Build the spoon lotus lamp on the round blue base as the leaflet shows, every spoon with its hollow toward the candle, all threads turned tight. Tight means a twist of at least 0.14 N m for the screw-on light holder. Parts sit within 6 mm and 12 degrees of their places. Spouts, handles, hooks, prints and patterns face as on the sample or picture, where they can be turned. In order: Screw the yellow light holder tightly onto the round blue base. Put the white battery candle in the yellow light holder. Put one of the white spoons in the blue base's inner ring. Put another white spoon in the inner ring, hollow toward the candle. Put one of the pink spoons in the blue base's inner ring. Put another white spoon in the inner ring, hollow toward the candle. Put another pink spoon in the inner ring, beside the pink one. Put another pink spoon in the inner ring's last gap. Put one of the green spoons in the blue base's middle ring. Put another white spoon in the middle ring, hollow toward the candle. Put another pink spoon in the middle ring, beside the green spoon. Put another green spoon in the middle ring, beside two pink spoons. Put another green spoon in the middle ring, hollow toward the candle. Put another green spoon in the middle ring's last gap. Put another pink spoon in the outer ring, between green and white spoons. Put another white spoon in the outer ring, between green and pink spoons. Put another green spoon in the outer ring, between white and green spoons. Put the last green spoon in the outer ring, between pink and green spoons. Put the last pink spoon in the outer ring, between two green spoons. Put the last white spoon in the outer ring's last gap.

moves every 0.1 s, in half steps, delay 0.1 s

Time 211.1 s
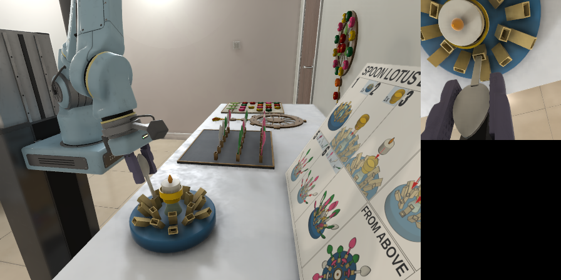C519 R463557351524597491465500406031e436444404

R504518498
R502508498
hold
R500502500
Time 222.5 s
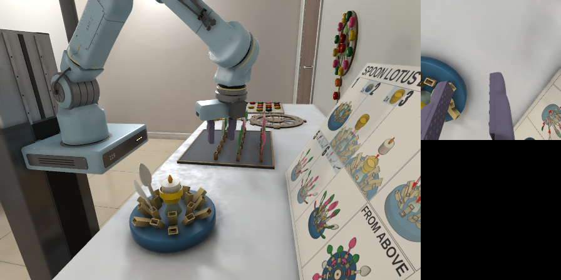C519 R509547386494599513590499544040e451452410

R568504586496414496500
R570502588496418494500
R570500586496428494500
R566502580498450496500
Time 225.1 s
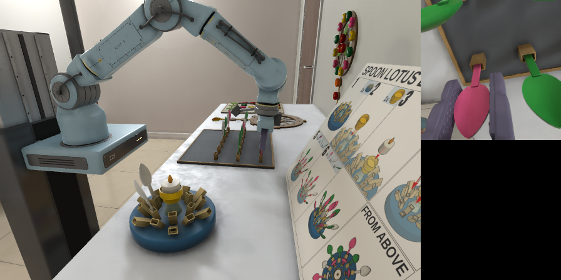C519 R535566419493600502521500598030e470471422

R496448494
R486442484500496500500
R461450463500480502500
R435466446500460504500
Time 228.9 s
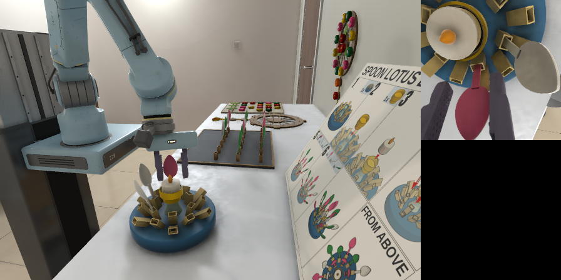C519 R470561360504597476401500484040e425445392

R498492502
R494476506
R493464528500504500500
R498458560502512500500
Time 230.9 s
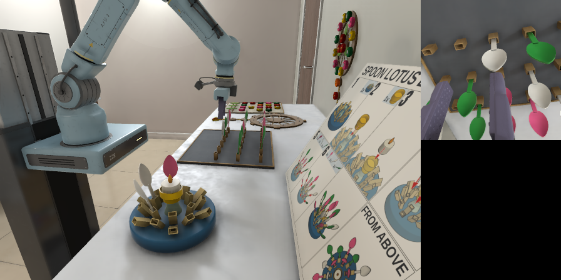C519 R506549451492600501519500598040e450443437

R506516516
hold
hold
hold
R498512500
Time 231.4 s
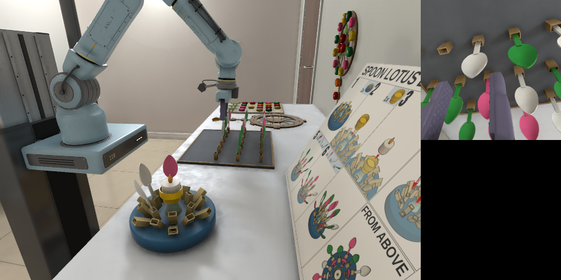C519 R508551454493600501521500598040e453445440

R496526500
R494552500502502500500
R494568500
R496558498500500500500
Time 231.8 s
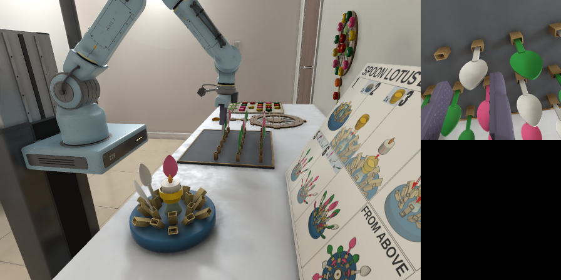C519 R507559454493600502522499598040e457450440

R496536498500500500490
R498516496
hold
R500500498
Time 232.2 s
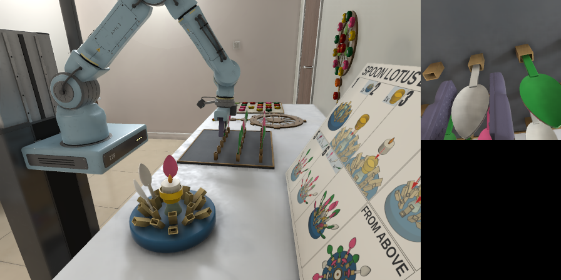C519 R506566454493600502521499598031e460452440

hold
hold
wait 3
R500484500
R502466498
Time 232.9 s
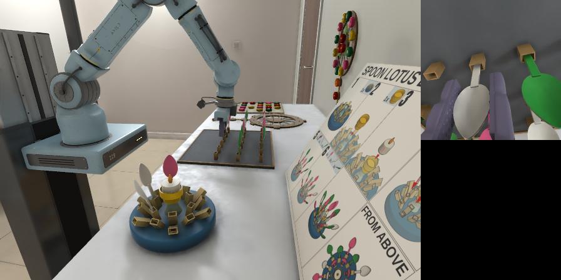C519 R506566453493600502522499598031e460452439

R502450488
R503446474
R498454440500506502500
R492466406500514502500
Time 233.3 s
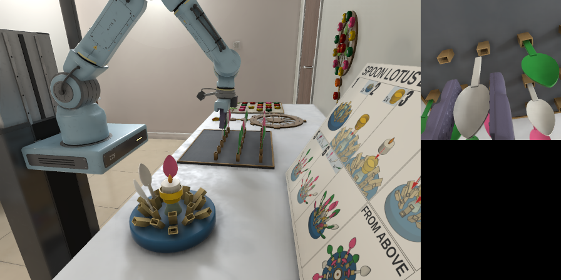C519 R507556451493600502522499598031e455447438

R493480382500526504500
R493488374502536504500e486502436
R493496372504542506500e490510432
R493498370504544506500e494514436
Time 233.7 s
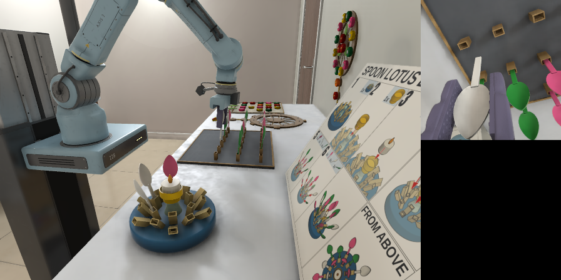C519 R505551428491600504539500592031e450445427

R493500372504546506500e496518440
R491502372504546504500e496522438
R491502374504546504500e496526438
R489502374504544504500
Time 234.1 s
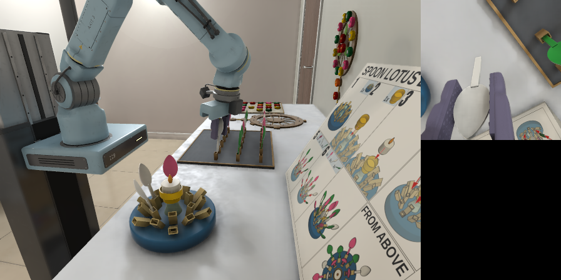C519 R503551400490599511567499574031e448449413

R487502374504544504500
R483502374504544504500
R477502375506544502500
R469502377506544502500
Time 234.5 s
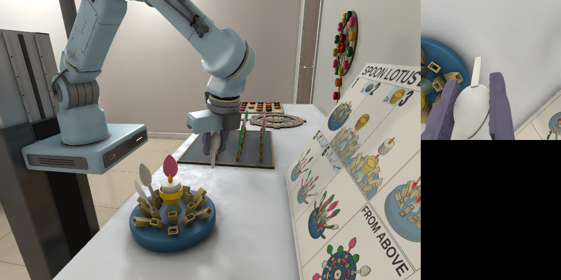C519 R500551372491598518588500548031e448456400

R457500381504540502500
R449502391504532500500
R442502413502520500500
R444504435
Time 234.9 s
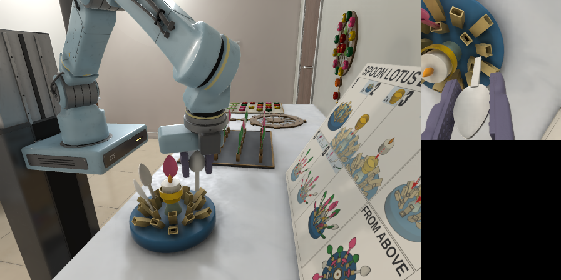C519 R492551347496597523598499520031e443463386

R459508459500502500500
R475512479
R490510492
hold
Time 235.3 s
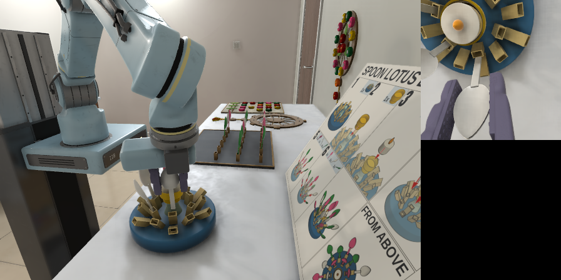C519 R482553337497597524599499516031e439465381

R500500500
hold
hold
R500504502
R500508504
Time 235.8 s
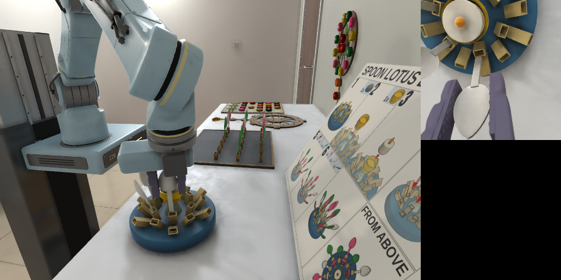C519 R482553337497597524599499516031e439466380

R500516506
R500522506
R500528506
R500526508
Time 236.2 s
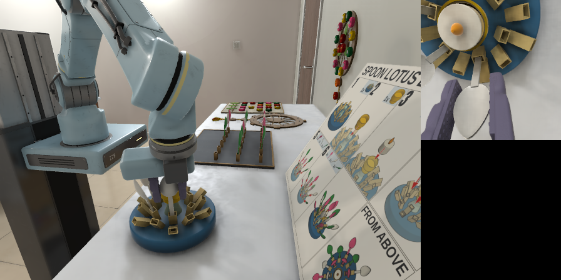C519 R482558338497597524599499516031e440467380

R500518506
R500510502
hold
hold
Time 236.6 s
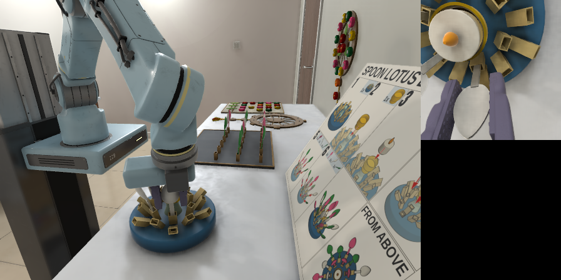C519 R482561339497597524599499516031e440468380

hold
R500500500500500500509
hold
hold
hold
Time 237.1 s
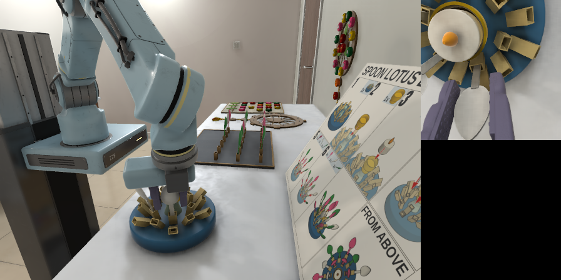C519 R482561339497597524599499516040e440468380

R502492500
R506480498
R512464508
R517450532
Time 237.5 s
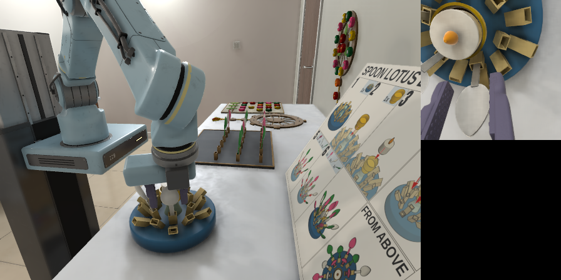C519 R483558339497597524599499516040e440466381

R524444563498492500500e495452542
R532450589498484500500e499446554
R535464605496474498500
R539478611496464498500
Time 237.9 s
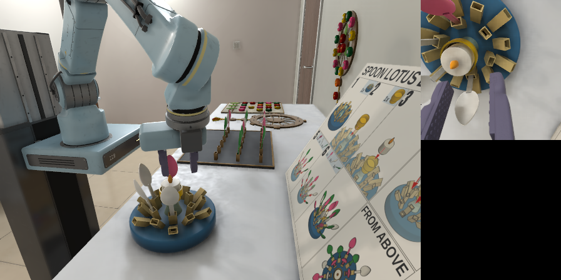C519 R487548351496597523598499522040e440458389

R539490613496458498500
R541498613494458498500
R541502615494458498500
R541506615496456498500
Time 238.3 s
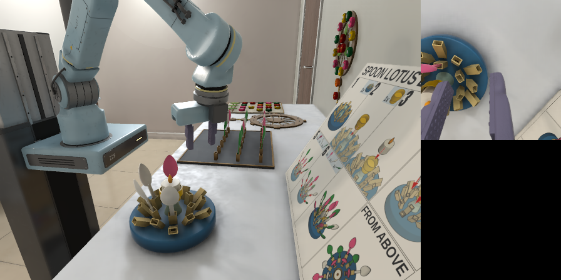C519 R497545378491598516585499552040e444449405

R541508613496456496500
R541510613496456496500
R541510613496456496500
R541510613496456496500
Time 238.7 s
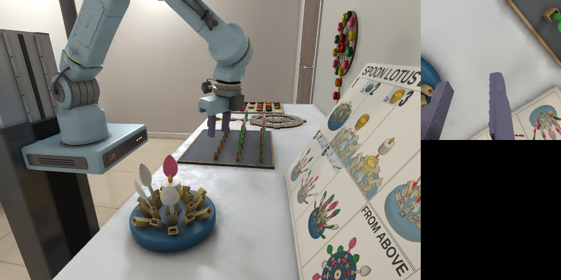C519 R505547399490599510567499574040e448448414

R541506615496456494500
R543504613496456494500
R541502611498462494500e525512545
R543498613498468496500e525514545
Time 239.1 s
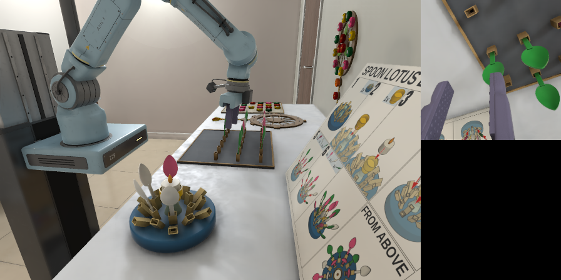C519 R514548424491600504539500592040e454449426

R540498599498478496500e525516545
R534504585500488498500e525518543
R524510561
R513514534
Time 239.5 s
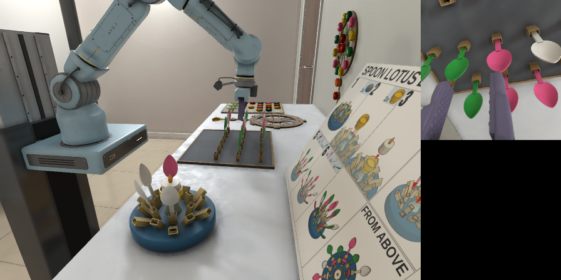C519 R523549446493600501521500598040e459453435

R506514516
hold
hold
hold
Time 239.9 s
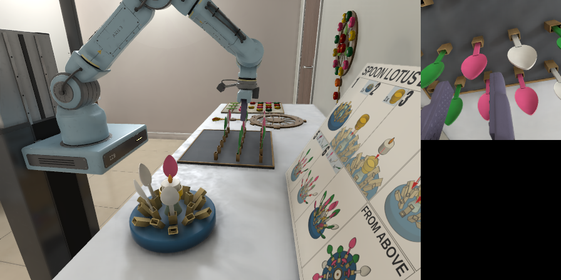C519 R525551451493600502521500598040e462455438

hold
R500512500
R498526498
R496552500
R494568500
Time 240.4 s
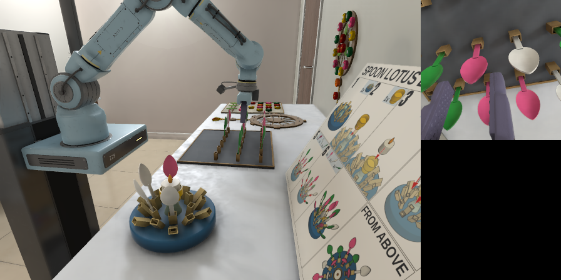C519 R524554451493600502521500598040e463456438

R496558500
R496536496500500500491
R498514494
hold
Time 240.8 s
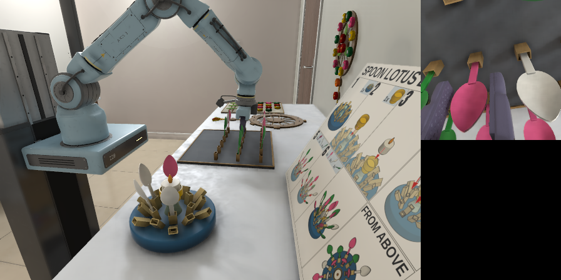C519 R523565450493600502521500598039e467461438

R500500498
hold
hold
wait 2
R500486498
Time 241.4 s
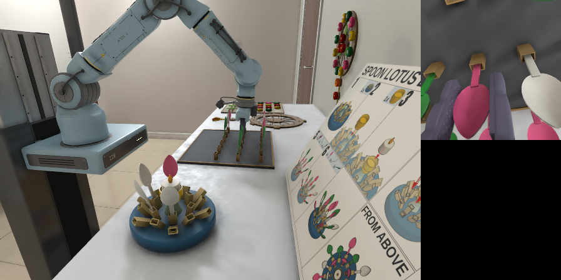C519 R523566450493600502521500598031e467461437

R500468498
R496450498
R488442494
R462448485500496502500
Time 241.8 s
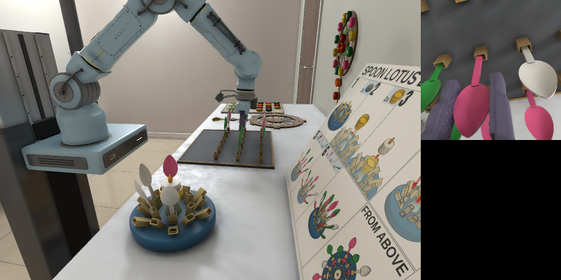C519 R522556449493600502521500598031e462456437

R439464470500492502500
R431478442500482504500
R434488416500472506500
R443498397502464508500
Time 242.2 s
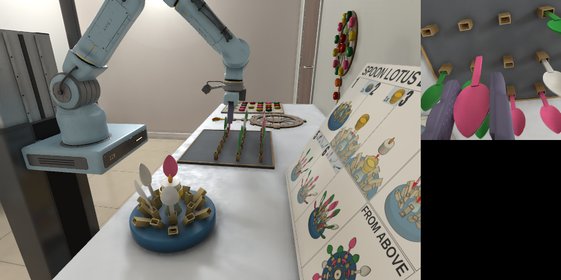C519 R510551440491600501512500599031e455448433

R451500389500460508500
R457502385500460508500
R459502383498458508500
R463502383498458508500e475504441
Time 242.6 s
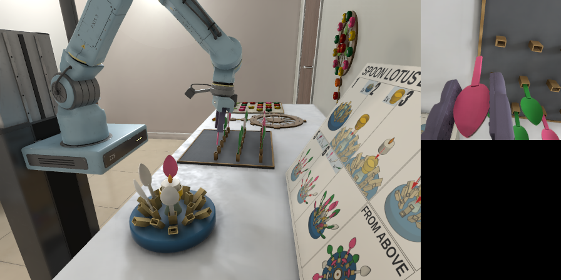C519 R500551416485599498482500598031e448446421

R465502383498460508500e475504441
R465500379496460506500
R467500381496460506500
R467500381496462506500
